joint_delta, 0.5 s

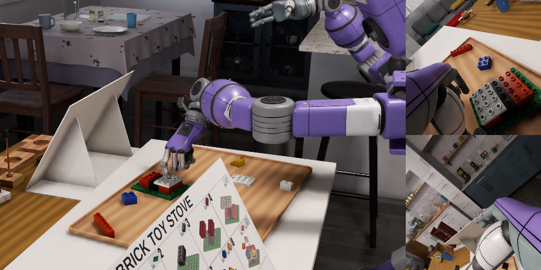R joints 77 71 3 116 -83 62 -91, 496 -248 417, 28 94 -20, 94 -31 -12, 96, tips 15 -12 123, 21 106 124, 4 106 125, -13 107 122. L joints 119 22 -90 71 54 -106 117, 639 176 55, -1 0 -100, -31 -95 0, 42, tips 15 -9 111, 14 -88 112, 6 -44 74, -10 -40 66. Torso joints 323. Base. Camera 190 1570 680, 25 -91 -33, -96 -28 3

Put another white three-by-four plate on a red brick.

L501574498699477538426493t500497501i500506500m500500500r500500500 B500500500
